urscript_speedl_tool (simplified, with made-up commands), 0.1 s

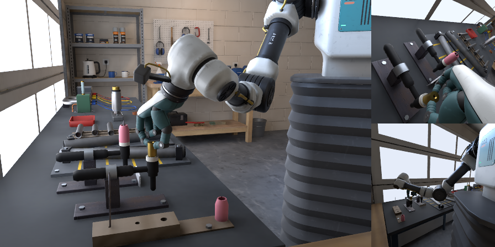R -71 191 639, 0 100 0, -69 1 72, 7, tips 17 31 107, 18 61 108, 7 45 63, -10 43 56, -22 41 51. Base. Camera 320, 0 20 98, 100 0 0

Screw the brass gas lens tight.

speedl(in_tool([0.006, 0.007, 0.000, 0.03, -0.03, -1.99]), a=5)
rq_move(228)
set_thumb([0.000, -0.021, 0.011])
set_index([-0.001, 0.021, 0.000])
set_middle([0.000, 0.000, 0.000])
set_ring([0.000, 0.000, 0.000])
set_little([0.000, 0.000, 0.000])
set_base([0.000, 0.000, 0.00])
